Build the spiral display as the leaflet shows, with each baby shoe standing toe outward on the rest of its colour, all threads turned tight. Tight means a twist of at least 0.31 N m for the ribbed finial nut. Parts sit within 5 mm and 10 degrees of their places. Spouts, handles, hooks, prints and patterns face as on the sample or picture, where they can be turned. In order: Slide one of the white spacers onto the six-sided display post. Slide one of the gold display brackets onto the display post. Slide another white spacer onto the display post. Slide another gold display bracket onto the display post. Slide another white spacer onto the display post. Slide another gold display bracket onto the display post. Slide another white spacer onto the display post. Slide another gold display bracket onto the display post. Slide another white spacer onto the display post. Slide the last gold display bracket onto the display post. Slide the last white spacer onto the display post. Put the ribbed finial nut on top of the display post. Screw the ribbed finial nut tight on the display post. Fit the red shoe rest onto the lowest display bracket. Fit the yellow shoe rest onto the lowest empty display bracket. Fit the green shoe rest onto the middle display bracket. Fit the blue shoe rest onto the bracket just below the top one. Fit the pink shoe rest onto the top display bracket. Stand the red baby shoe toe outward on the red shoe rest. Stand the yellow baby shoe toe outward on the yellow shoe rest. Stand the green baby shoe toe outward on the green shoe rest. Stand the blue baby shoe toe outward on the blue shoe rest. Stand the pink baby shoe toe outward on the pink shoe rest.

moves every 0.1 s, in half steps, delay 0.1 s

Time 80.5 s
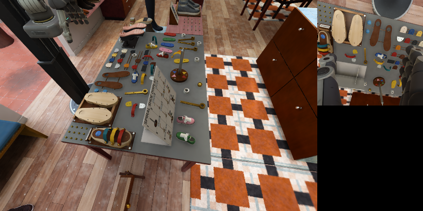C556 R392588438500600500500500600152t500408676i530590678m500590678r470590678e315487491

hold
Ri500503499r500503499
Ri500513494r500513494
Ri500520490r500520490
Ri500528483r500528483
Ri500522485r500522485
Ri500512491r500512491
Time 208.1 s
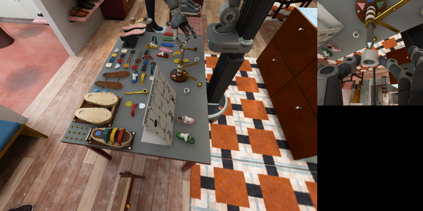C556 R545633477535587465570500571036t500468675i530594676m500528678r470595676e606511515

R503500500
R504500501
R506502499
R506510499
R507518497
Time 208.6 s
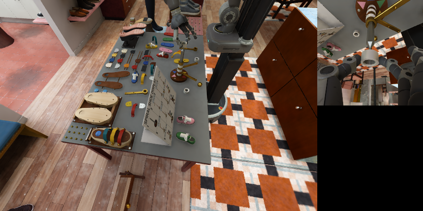C556 R545634477535587465571500571036t500468675i530594676m500528678r470595676e605511515

R507526497
R506532499
R504538498
R503542500
R503554500e409536521
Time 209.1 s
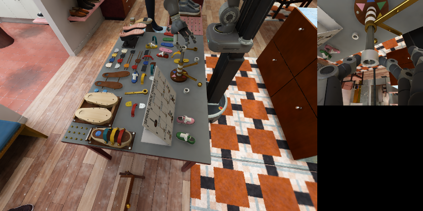C556 R545645476535587465570500571036t500468675i530594676m500528678r470595676e598513516

R504564498502502501500e403542522
R504568498
R504568498
R504568501
R504560501499500502500
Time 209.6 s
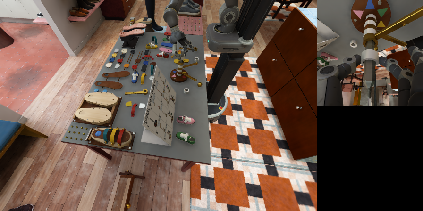C556 R546662476535587465571499570036t500468675i530594676m500528678r470595676e583520519

R504540498
R504518498
R504506498
hold
hold
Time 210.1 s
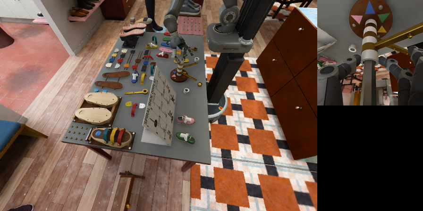C556 R546668476535587465571500571036t500468675i530594676m500528678r470595676e578523520

Rt500509498m500487497
Rt500502499m500497499
Rt500499500m500501500
Rt500497500m500502500
Rt500496500m500503500
Rt500495500i500504498m500506500r500504498
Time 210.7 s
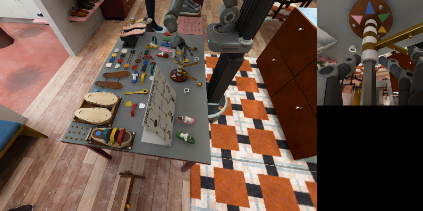C556 R546668476535587465571500571041t500466675i530594676m500530678r470595676e578523520

Rt500494500i500517491m500506500r500516491
Rt500497500i500520489r500520489
Ri500517490r500516490
Ri500514490m500501500r500515490
R499494502i500511492
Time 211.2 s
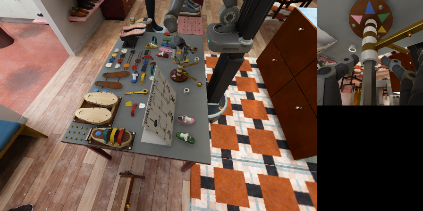C556 R546668476535587465571500571052t500461675i530615665m500537678r470614665e578523520

R490472510r500507494
R483446517i500504497r500503497
R478418517
R472404505502498501500t500498501m500502500r500503497
R456408479505494503500
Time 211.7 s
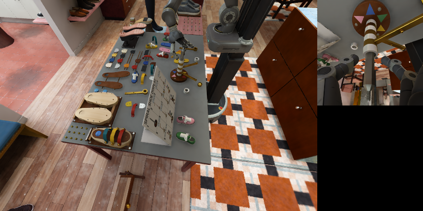C556 R540651480534588466571500571053t500461676i530624658m500537678r470621661e590517519

R441428456505490506500t500498500
R423462439507488507500r500503497
R414492432509488509500
R413518429507488510500r500503497e379570478
R416534431506488512500r500503497
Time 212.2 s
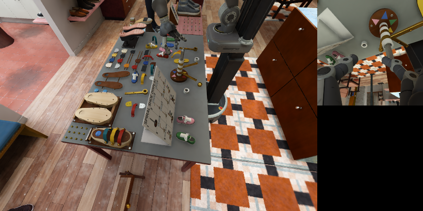C556 R520641466531592475564499577056t500459676i530624657m500538678r470619662e580521512

R418546435506490512500r500503497
R422556437506490512500r500503497
R428566439506490512500
R431572442506490512500r500505496
R434578444505490513500
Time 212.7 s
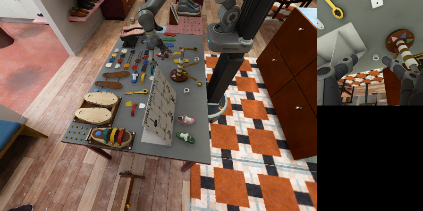C556 R495657448525596485554499584056t500459676i530624657m500538678r470616664e560539500

R436584448505492513500r500505496
R441588451505492511500r500505496
R445590454505492511500r500504496
R450596457504492512500
R457594460502494511500r500504496e444654458
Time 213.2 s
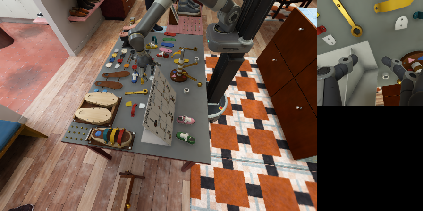C556 R478681435517598492547499588056t500459676i530624657m500538678r470621660e547563485

R469578471501496508500
R482558485501496506500
R495530494
hold
hold
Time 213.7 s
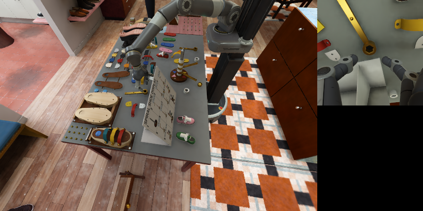C556 R472693430515599494544499590056t500459676i530624657m500538678r470621660e543577480

hold
hold
hold
hold
hold
R509528501502500501500
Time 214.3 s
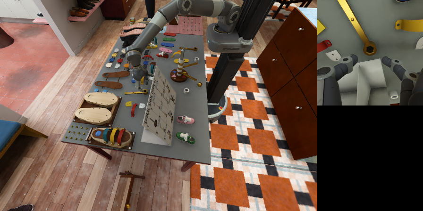C556 R471694430514599493545500590056t500459676i530624657m500539678r470621660e543576480

R510554502
R509560501
R507546500t500504500m500496500r500503497
R510532502t500512500m500488500
R508522503m500488500
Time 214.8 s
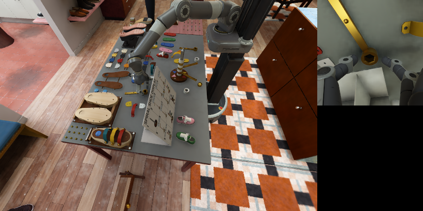C556 R472706430514599494544499590049t500462676i530624657m500535678r470621661e541585479

R506512502t500512500m500489500r500504496
Rt500505499i500499501m500491498r500504497
Rt500515495i500496504m500474490r500501499
Rt500525490i500493506m500458480r500497503
Rt500528488i500491507m500456478r500492506
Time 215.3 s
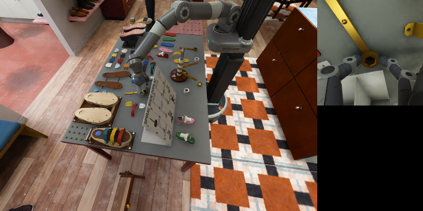C556 R472707430513599494545500590036t500469675i530618663m500528678r470620661e541586478

Rt500530488i500491507m500455478r500492506
R513504506i500494505r500492506
Ri500497502r500492505
Rm500454478r500492505
Ri500498501r500492505
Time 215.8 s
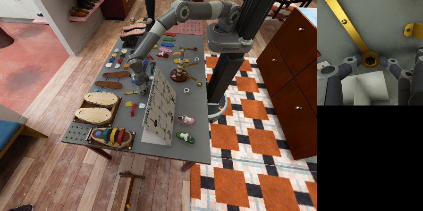C556 R472707430513599493545500589035t500470675i530609670m500529678r470607670e541585479

Ri500497502r500492505
Ri500496502r500492504
R512486504500500500500
R513458506500502500500
R522430518500506500500i500496502r500496501e494490523
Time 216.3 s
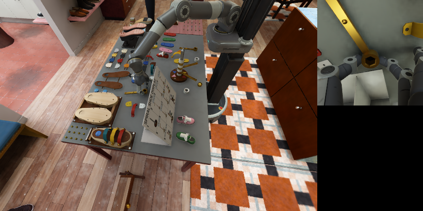C556 R472703430513599493545500589035t500470675i530604672m500529678r470598675e542581480

R536410535500514500500i500495502e500454539
R540398548500520500500e509438543
R543392547500520500500i500495502e516438540
R544394548500520500500i500495502e521442537
R545396551501522498500e523448536
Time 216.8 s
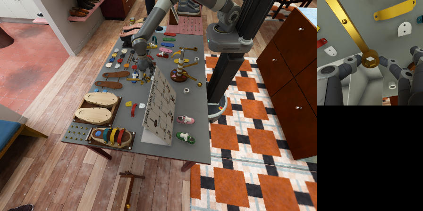C556 R483673443510599490561501579035t500470675i530596676m500528678r470594676e552551492

R545394551501522498500e526454536
R545394551501522498500
R546394549501522498500
R544394548501520498500
R543394550500520497500
